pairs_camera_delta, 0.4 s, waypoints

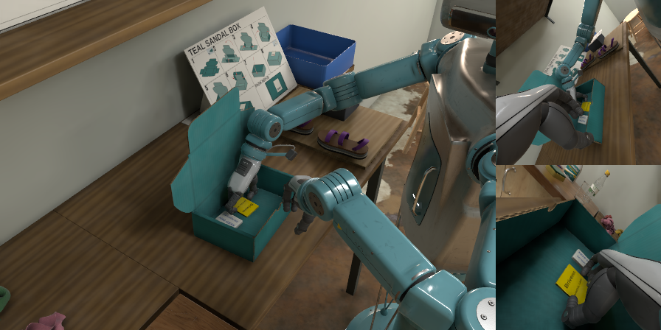R -16 107 1229, -3 76 65, -62 49 -61, 29, tips 16 17 107, 16 78 108, 6 45 64. L 97 106 956, -18 69 70, 17 72 -67, 40, tips 15 -19 125, 21 -74 126, 4 -74 125. Base. Camera 853, -1 -78 -62

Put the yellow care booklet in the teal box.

R: position x=+0 y=+0 z=+0 rotation rx=+0.1 ry=+0.0 rz=+0.0 grip=+9 thumb thumb_x=-1 thumb_y=-6 thumb_z=+7 index index_x=-1 index_y=+7 index_z=+9 middle middle_x=+0 middle_y=-1 middle_z=+5 | L: position x=+0 y=+0 z=+0 grip=-1 index index_x=+0 index_y=+0 index_z=-1 middle middle_x=+0 middle_y=+0 middle_z=+0 | base forward=+0 left=+0 turn_left=+0.0
